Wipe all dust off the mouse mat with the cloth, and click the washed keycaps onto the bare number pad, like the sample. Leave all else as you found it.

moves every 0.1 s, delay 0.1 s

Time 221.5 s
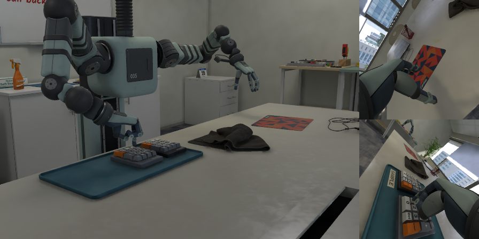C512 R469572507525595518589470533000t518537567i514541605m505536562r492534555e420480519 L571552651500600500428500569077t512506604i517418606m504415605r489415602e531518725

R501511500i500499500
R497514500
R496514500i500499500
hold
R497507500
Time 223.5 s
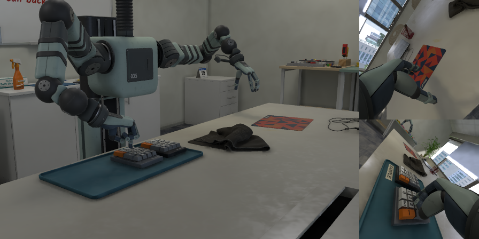C512 R465572500525595518589470533000t518537567i514541605m505536562r492534555e417484517 L571552651500600500428500569077t512506604i517418606m504415605r489415602e531518725

R497511499
R499513501
R497514501
R496513500
R497507500i500500501
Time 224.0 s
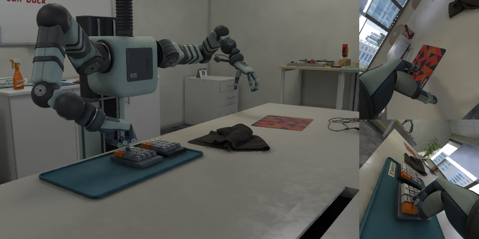C512 R464574500527595518589469534000t518537567i514541605m505536562r492534555e415487515 L570552652500600499428501569077t512506604i517418606m504415605r489415602e531518725

R499496499
R495491497i500498499
R487491494
R484498494i500499500
R490506497
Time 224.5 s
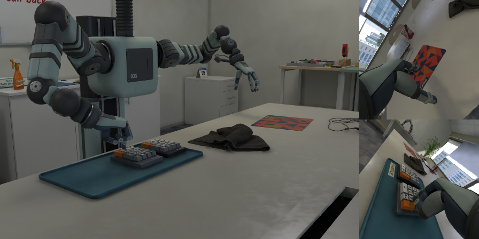C512 R461572498525595518590470533000t518537567i514540604m505536562r492534555e414485516 L571552651500600500428500569077t512506604i517418606m504415605r489415602e531518725

R496512500
R498514501
R497514501
R496514500
R497507499
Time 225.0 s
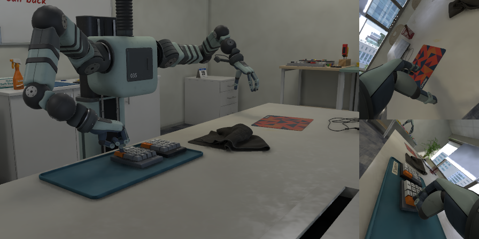C512 R459575498527595518589469534000t518537567i514544606m505536562r492534555e412489515 L571552652500600499428501569077t512506604i517418606m504415605r489415602e531518725

R499495498
R500489498
R500488500i501495498
R499492502i500499500
hold
